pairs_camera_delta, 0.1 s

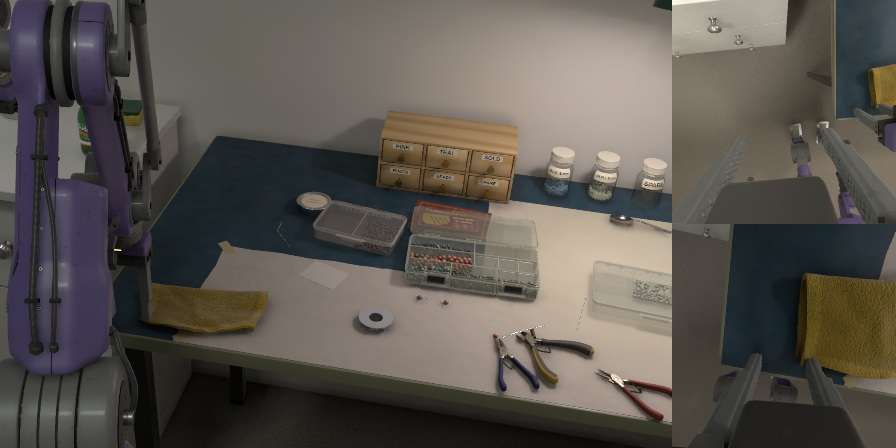R -321 134 1280, -5 84 53, 100 9 -5, 46. L -494 -85 1230, -5 84 53, 98 14 -13, 80. Camera 838, 5 -84 -53

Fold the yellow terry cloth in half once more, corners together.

R: position x=-5 y=-2 z=+1 rotation rx=-0.1 ry=+0.0 rz=-0.1 | L: position x=+0 y=+0 z=+0
